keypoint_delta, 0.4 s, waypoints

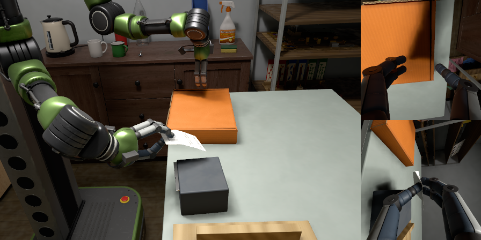R -52 379 568, 77 17 61, 16 -98 7, 0, tips 0 -5 144, 12 7 146, -12 7 146. L 70 408 998, 4 100 6, 22 -7 97, 59, tips 0 39 145, 12 -38 146, -12 -37 146. Base. Camera 526, -2 51 86, 100 4 0

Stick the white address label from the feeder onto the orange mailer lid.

R573499569428500560426500562t500521488i500479489m500481490 L500500500501500504499500496i500499500m500500500 B500500500
